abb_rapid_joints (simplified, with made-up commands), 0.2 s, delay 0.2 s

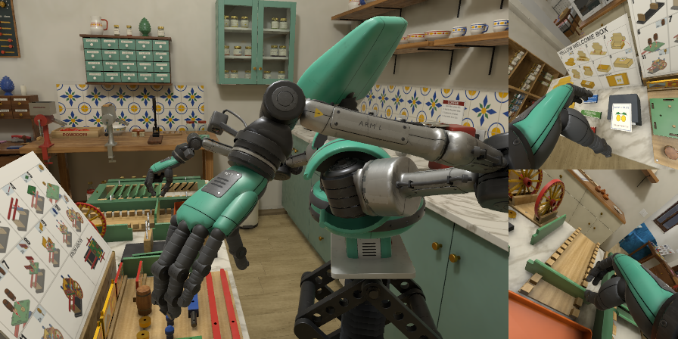R joints 65 37 -42 81 55 -65 5, 673 -193 956, 13 6 -99, 91 38 14, 14, tips 15 32 124, 24 61 125, 7 62 125, -10 40 66, -21 40 59. L joints 77 143 -50 125 93 -75 47, 235 568 1130, 1 0 -100, -57 -82 -1, 96, tips 15 12 123, 21 -106 124, 4 -106 125, -13 -107 122, -28 -104 102. Torso joints 231. Base. Camera 105 936 1366, 19 -95 -25, -98 -20 2
T_ROB_R: MoveAbsJ [65.4,36.9,-41.6,81.4,55.0,-65.2,5.1], v10, fine, tool0;
T_ROB_R: g_MoveTo 14.5;
T_ROB_R: Set_thumb [15.1,32.1,124.0];
T_ROB_R: Set_index [24.2,61.3,125.0];
T_ROB_R: Set_middle [6.8,62.0,125.0];
T_ROB_R: Set_ring [-10.1,40.4,65.6];
T_ROB_R: Set_little [-21.2,39.9,58.8];
T_ROB_L: MoveAbsJ [77.3,143.2,-49.7,125.0,93.2,-75.1,47.3], v10, fine, tool0;
T_ROB_L: g_MoveTo 96.0;
T_ROB_L: Set_thumb [15.1,12.0,123.1];
T_ROB_L: Set_index [21.1,-105.7,124.2];
T_ROB_L: Set_middle [4.0,-106.3,125.3];
T_ROB_L: Set_ring [-12.5,-106.9,121.6];
T_ROB_L: Set_little [-28.2,-104.4,102.2];
Set_torso [231.2];
Set_base [0.0,0.0,0.0];

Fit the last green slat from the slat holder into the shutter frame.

T_ROB_R: MoveAbsJ [69.5,31.0,-45.3,78.4,52.9,-73.7,9.2], v150, fine, tool0;
T_ROB_R: g_MoveTo 14.7;
T_ROB_R: Set_thumb [14.8,32.5,124.1];
T_ROB_R: Set_index [24.2,61.1,125.1];
T_ROB_R: Set_ring [-10.1,39.9,65.9];
T_ROB_R: Set_little [-21.3,39.5,59.1];
T_ROB_L: MoveAbsJ [77.3,143.2,-49.7,125.1,93.2,-75.1,47.3], v10, fine, tool0;
Set_base [0.0,-0.1,0.0];
